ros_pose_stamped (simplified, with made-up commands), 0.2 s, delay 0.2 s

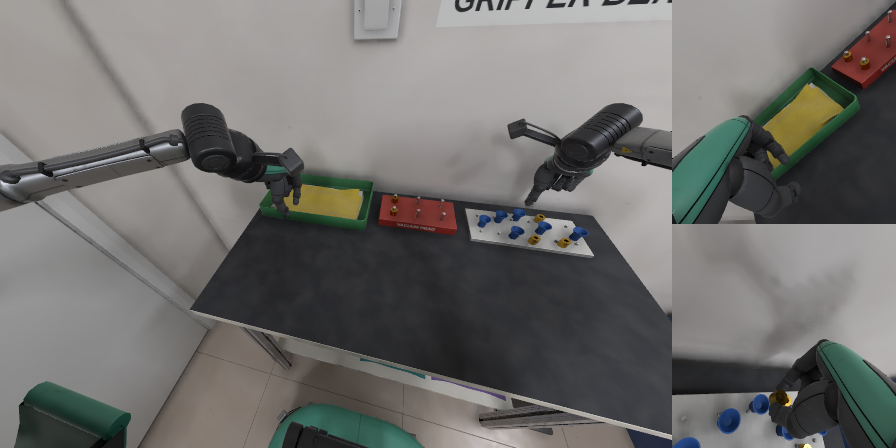R 675 -312 83, -1 -1 -100, 86 -51 0, 5, tips 15 32 124, 16 59 126, 7 45 64, -10 42 57, -21 41 52. L 493 217 129, 0 0 -100, -99 12 0, 12, tips 15 -27 124, 15 -66 126, 6 -43 74, -10 -40 66, -21 -39 60. Base. Head 14 35. Camera 172 22 447, 66 20 -73, 24 -97 -5
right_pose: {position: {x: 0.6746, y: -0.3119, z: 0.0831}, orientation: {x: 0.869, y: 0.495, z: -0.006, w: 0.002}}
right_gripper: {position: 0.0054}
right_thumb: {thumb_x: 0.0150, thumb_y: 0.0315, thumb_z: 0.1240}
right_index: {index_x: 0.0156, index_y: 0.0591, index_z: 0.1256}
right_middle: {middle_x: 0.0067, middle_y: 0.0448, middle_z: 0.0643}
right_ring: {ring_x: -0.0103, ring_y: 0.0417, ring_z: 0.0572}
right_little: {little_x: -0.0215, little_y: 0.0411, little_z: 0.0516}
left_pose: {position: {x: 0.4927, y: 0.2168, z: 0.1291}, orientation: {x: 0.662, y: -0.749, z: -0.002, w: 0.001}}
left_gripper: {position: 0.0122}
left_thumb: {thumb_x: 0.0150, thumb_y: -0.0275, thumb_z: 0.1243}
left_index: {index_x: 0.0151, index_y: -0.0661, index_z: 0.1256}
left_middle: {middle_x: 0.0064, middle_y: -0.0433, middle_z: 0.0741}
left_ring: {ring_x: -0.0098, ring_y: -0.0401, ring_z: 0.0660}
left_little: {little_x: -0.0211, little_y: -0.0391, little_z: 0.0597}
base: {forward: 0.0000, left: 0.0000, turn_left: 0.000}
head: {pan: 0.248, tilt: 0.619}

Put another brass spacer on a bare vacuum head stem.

right_pose: {position: {x: 0.6722, y: -0.2402, z: 0.0843}, orientation: {x: 0.878, y: 0.479, z: -0.004, w: -0.002}}
right_gripper: {position: 0.0000}
right_thumb: {thumb_x: 0.0163, thumb_y: 0.0398, thumb_z: 0.1220}
right_index: {index_x: 0.0168, index_y: 0.0512, index_z: 0.1233}
right_middle: {middle_x: 0.0067, middle_y: 0.0448, middle_z: 0.0642}
right_ring: {ring_x: -0.0105, ring_y: 0.0419, ring_z: 0.0569}
right_little: {little_x: -0.0207, little_y: 0.0408, little_z: 0.0519}
left_pose: {position: {x: 0.4930, y: 0.2168, z: 0.1291}, orientation: {x: 0.662, y: -0.749, z: -0.002, w: 0.001}}
left_gripper: {position: 0.0123}
left_thumb: {thumb_x: 0.0149, thumb_y: -0.0276, thumb_z: 0.1243}
left_index: {index_x: 0.0147, index_y: -0.0666, index_z: 0.1251}
left_middle: {middle_x: 0.0064, middle_y: -0.0434, middle_z: 0.0743}
left_ring: {ring_x: -0.0098, ring_y: -0.0400, ring_z: 0.0654}
left_little: {little_x: -0.0208, little_y: -0.0390, little_z: 0.0597}
base: {forward: 0.0000, left: -0.0001, turn_left: 0.000}
